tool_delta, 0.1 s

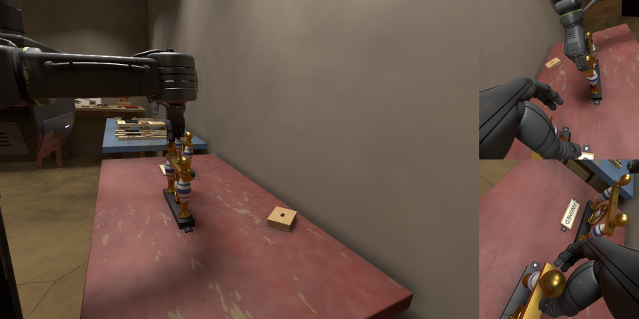R -226 190 825, 5 94 -34, -24 35 91, 48, tips 13 9 104, 20 69 105, 5 69 105, -8 34 56, -18 33 50. L -322 109 1050, -15 96 -25, -85 0 52, 58, tips 12 -4 104, 20 -74 105, 5 -74 105, -8 -34 56, -18 -33 50. Camera 386, 2 27 96, 100 -7 0

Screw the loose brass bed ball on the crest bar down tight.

R502499497512479457501t500500500i500500500m500500500r500500500l500500499 L500500500500500500501t500500500i500500500m499500500r500500499l500501500
